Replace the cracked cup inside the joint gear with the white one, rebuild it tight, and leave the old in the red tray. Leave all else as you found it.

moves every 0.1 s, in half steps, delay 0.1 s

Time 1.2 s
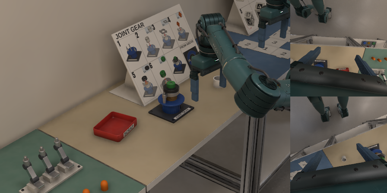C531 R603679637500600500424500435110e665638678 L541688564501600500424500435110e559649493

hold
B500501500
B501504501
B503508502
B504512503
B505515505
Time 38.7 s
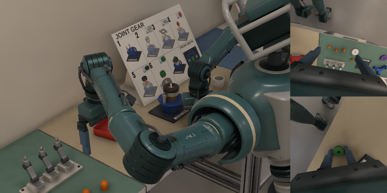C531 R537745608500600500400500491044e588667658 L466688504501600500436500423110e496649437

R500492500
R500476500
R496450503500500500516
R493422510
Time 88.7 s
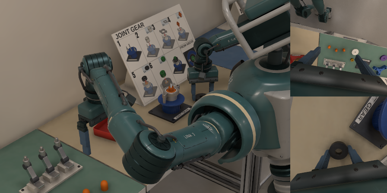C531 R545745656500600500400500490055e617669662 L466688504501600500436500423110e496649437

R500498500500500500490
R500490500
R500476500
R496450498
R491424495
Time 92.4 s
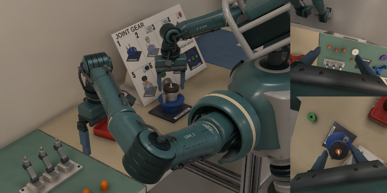C531 R514722637500600500400500490071e586659656 L466688504501600500436500423110e496649437

R500486500
R500472500
R500456500
R503448495500498500475
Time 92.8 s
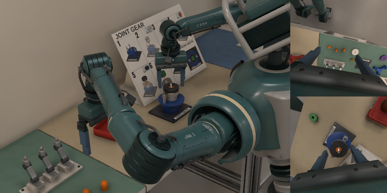C531 R514717637500600500400500490071e587655655 L466688504501600500436500423110e496649437

R510452485500492500500
R521474473500484500476
R532508461500478500500
R541538449500470500500
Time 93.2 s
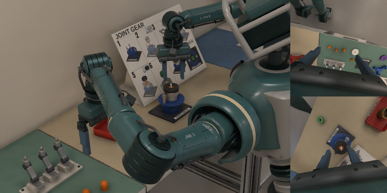C531 R520713630500600500403500477045e590653655 L466688504501600500436500423110e496649437

R549556438498464499500e514512508
R555562432498460499500e510516507
R558562429500458500500
R554564433500462500500
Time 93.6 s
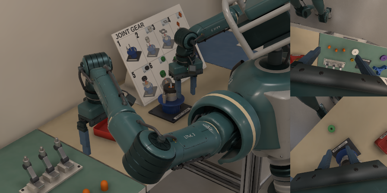C531 R531726615500600500414500449045e592657657 L466688504501600500436500423110e496649437

R546568443498468499500
R532562461498476499500
R516548479
R505530491500496500500
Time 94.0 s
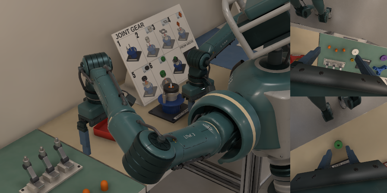C531 R537737608500600500422500438045e590663658 L466688504501600500436500423110e496649437

hold
R500502500
hold
hold
R499514502
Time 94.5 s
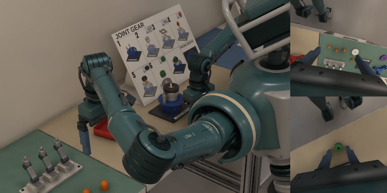C531 R537739608500600500422500437045e590664658 L466688504501600500436500423110e496649437

R501528503
R502532501
R500528500500500500460e492508498
R500516500500500500460
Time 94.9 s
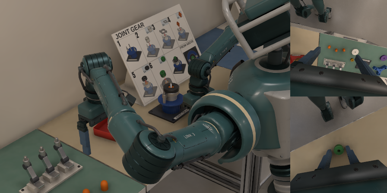C531 R537745608500600500422500437043e589667658 L466688504501600500436500423110e496649437

R500504500500500500460
R500500500500500500467
hold
hold
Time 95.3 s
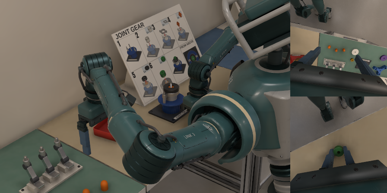C531 R537745608500600500422500437029e588667658 L466688504501600500436500423110e496649437

R500498500
R500490500
R499478502
R498450504500498500500
R494424508500496500500
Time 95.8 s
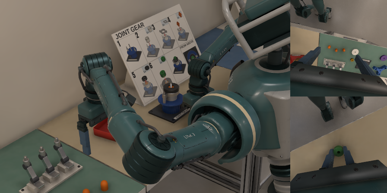C531 R537740609500600500422500437029e590664658 L466688504501600500436500423110e496649437

R483408518500486500500
R474406532500476500500
R461416547500466500500
R452430560500456500500e499476493
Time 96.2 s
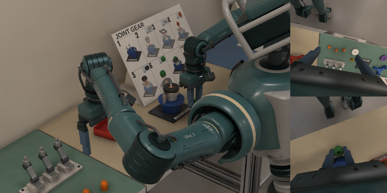C531 R530719617500600500437500422029e593657657 L466688504501600500436500423110e496649437

R442448571500446500500e486488492
R436464577500440500500e479498493
R441480573502444501500
R451490562502452501500
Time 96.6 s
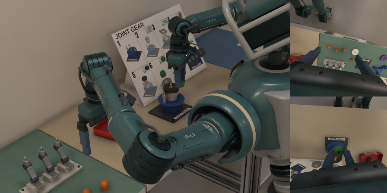C531 R519712631500600499469499405029e590655656 L466688504501600500436500423110e496649437

R468504542502468501500
R482514522502482501500
R493514510
hold
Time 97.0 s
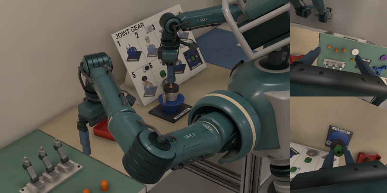C531 R514713637500600500485500401029e587657655 L466688504501600500436500423110e496649437

hold
hold
R500504500
R500508500
R500512500
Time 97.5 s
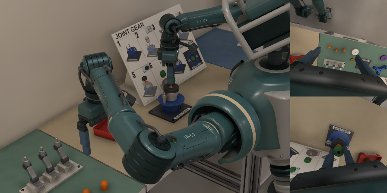C531 R514714637500600500484500401029e587658656 L466688504501600500436500423110e496649437

R500516500
R500518500
R500516500500508500500
R500508500500548500500
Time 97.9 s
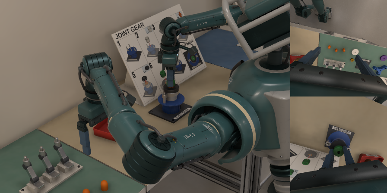C531 R514717637500600500482500402029e587659656 L466688504501600500436500423110e496649437

R500504500500592500500e501490498
R500504500500616500500
R500504500500620500500
R500504500500620500500
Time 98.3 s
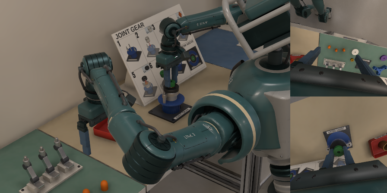C531 R514717637500600500419500441029e587657656 L466688504501600500436500423110e496649437

R500504500500620500500e500484496
R500504500501620498500
R502504501501620498500
R502504501501620498500
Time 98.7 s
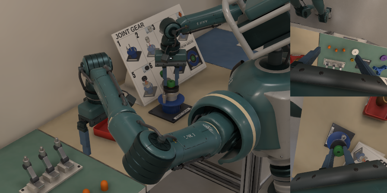C531 R514717637500600499403500524029e587655655 L466688504501600500436500423110e496649437

R502504501501622498500
R502504501501622498500e498484495
R502504501501620498500
R502504501501620498500e498480492
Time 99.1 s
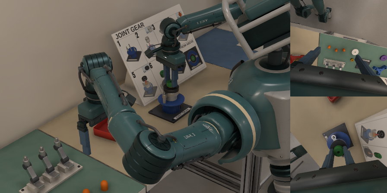C531 R514718637499600500467500594029e587652654 L466688504501600500436500423110e496649437

R502504501501620498500
R502504501501620498500
R502504501500620500500
R502504501500620500500e496480491
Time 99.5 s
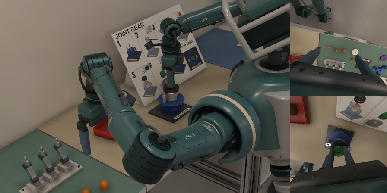C531 R514718637499600500552500586029e587648652 L466688504501600500436500423110e496649437

R502504501499620497500
R502504501498620499500
R502504501500620500500e498476487
R502504501500622500500
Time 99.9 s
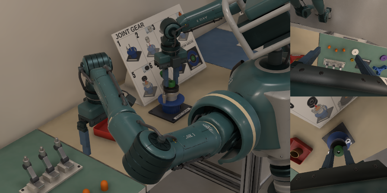C531 R514718637499600500599501515029e586643650 L466688504501600500436500423110e496649437

R502504501500622500500
R502504501500620500500
R502504501500620500500
R502504501500620500500e491472479
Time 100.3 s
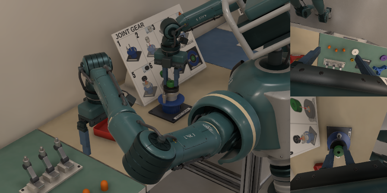C531 R514718637500600500574500432029e585639647 L466688504501600500436500423110e496649437

R502504501500612500500
R501504503500570500500
R501504503500526500500
hold
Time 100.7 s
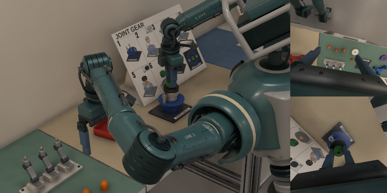C531 R514718637500600500540500408029e584635644 L466688504501600500436500423110e496649437

hold
R501504503500500500511
hold
hold
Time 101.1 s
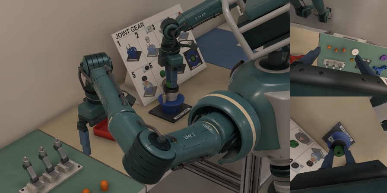C531 R514718637500600500539500408040e584635644 L466688504501600500436500423110e496649437

hold
R499498497500492500500
R498500499500450500500
R500500500500406500500
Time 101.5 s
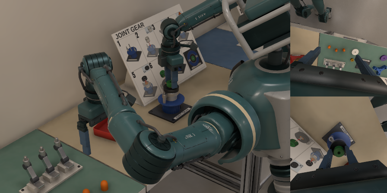C531 R514718637500600500561500420040e584636645 L466688504501600500436500423110e496649437

R500500500500384500500
R500500500500380500500
R500500500500380500500
R500500500500380500500e505518512
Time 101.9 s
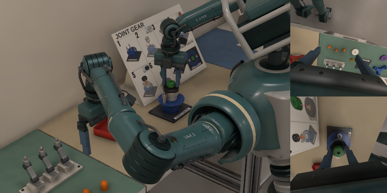C531 R514718637500600500599500485040e585642649 L466688504501600500436500423110e496649437

R500500500500380500500
R500500500500380500500
R500500500500380500500
R500500500500378500500
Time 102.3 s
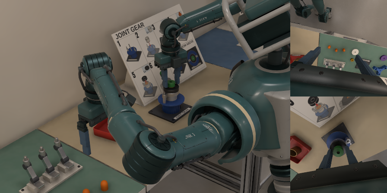C531 R514718637500600500574500568040e586647652 L466688504501600500436500423110e496649437

R500500500500378500500e502516508
R499500497498380499500
R500498500500380500500
R500500500499380502500
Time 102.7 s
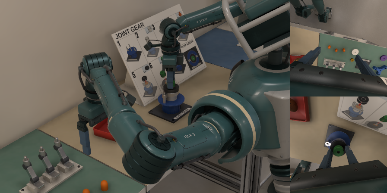C531 R514718637500600500493500600040e586650653 L466688504501600500436500423110e496649437

R500500500499380502500e503510504
R500500500500380500500
R498498499500380500500
R500500500500380500500
